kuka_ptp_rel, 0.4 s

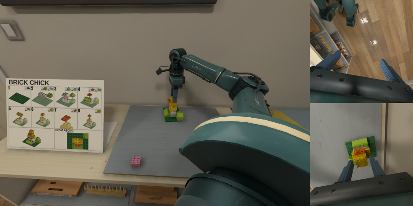R joints 67 85 -53 84 -93 104 -45, 386 -561 130, 0 1 -100, 69 -72 -1, 46. L joints 3 117 31 124 -49 99 -136, 282 306 276, 0 0 -100, 0 100 0, 110. Torso joints 258. Base. Head -49 32. Camera 88 -67 448, 56 -64 -53, -75 -66 0

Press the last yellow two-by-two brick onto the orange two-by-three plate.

R: PTP_REL {A1 4.49, A2 -0.89, A3 3.66, A4 0.89, A5 -0.45, A6 8.17, A7 1.48}
R: GRIP(94.3)
L: PTP_REL {A1 -0.03, A2 0.08, A3 0.03, A4 -0.01, A5 0.04, A6 -0.03, A7 0.01}
